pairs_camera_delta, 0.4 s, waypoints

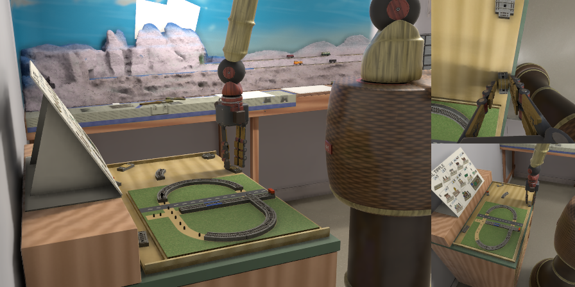R 55 54 1482, 3 97 25, 85 -15 50, 33. Base. Camera 468, -3 -97 -25

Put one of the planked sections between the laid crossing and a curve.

position x=+0 y=+9 z=+2 rotation rx=-0.1 ry=+0.4 rz=+0.5 grip=-17 | base forward=+0 left=+0 turn_left=+0.0
